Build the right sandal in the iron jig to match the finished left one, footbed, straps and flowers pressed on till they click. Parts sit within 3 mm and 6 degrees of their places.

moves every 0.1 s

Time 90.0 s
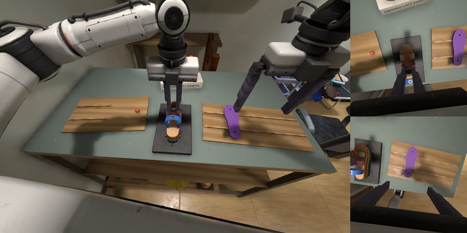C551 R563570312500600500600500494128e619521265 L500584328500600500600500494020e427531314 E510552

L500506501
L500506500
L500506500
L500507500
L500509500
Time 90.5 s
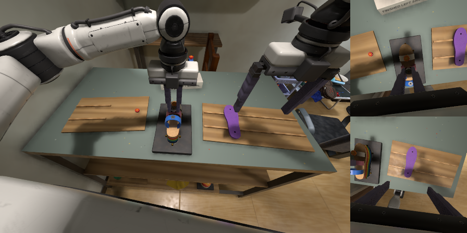C551 R563570312500600501600500494128e619521265 L500587328500600501600500493020e427532314 E510552

L500512500e499502500
L500512500
hold
L500507500
L500503500
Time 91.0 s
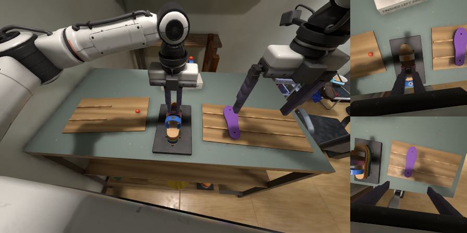C551 R563571312500600501600500494128e619521265 L500588328500600501600500493020e427532314 E510552

L500499500
L500496500
hold
L500497500
hold
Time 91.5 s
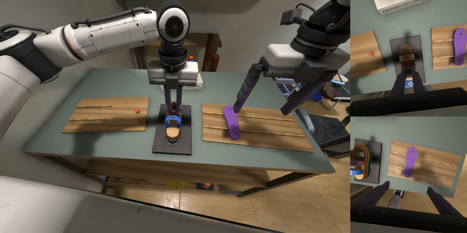C551 R563571312500600500600500494128e619521265 L500587328500600500600500493020e427532314 E510552

hold
L500501500
L500503500500500500516
L500503500
hold
hold
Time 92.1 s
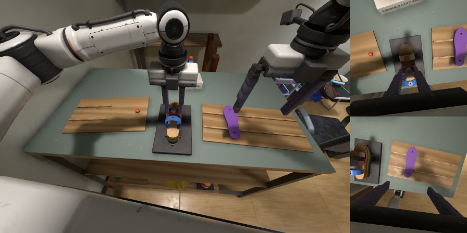C551 R563571312500600500600500494128e619521265 L500588328500600500600500493036e427532314 E510552

L500498500
L498487501
L495476503500499500503
L480478510
L464487518500498500500
